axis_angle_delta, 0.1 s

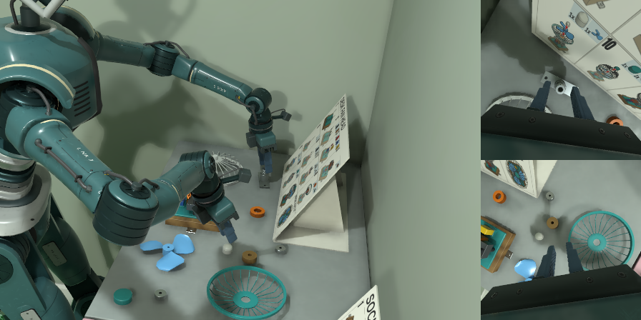R 448 -169 114, 39 18 -91, 42 -91 0, 21. L 612 264 55, 20 3 -98, 17 -99 0, 40. Base. Camera 274 -1269 882, 15 87 -46, 99 -13 8

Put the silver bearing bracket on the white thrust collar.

right position: 0.0 0.0 0.0
left position: 0.0 0.0 -1.8; rotation: -0.07 -0.20 -0.98 0.5
base: 0.0 0.0 0.0
